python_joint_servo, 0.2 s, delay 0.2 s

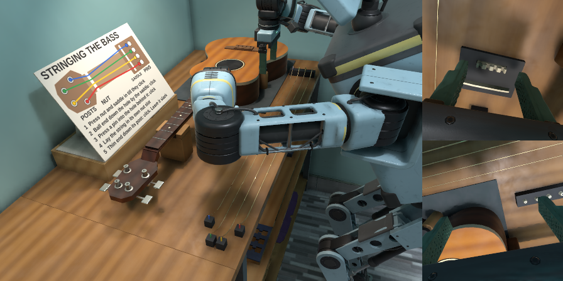R joints 117 31 -61 117 -80 115 -93, 414 -126 193, 0 0 -100, 0 100 0, 110. L joints 124 38 -97 109 -89 84 162, 482 152 47, 0 0 -100, 100 1 0, 61. Torso joints 363. Base. Camera 114 939 676, 37 -72 -59, -91 -40 -8
right.servo_j([2.035, 0.538, -1.065, 2.039, -1.399, 2.013, -1.616])
right.gripper.move(0.110)
left.servo_j([2.166, 0.658, -1.696, 1.900, -1.548, 1.472, 2.822])
left.gripper.move(0.061)
torso.move(0.363)
base.move(0.000, 0.000, 0.000)

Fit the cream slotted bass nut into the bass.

left.servo_j([2.128, 0.642, -1.713, 1.894, -1.589, 1.442, 2.828])
left.gripper.move(0.056)
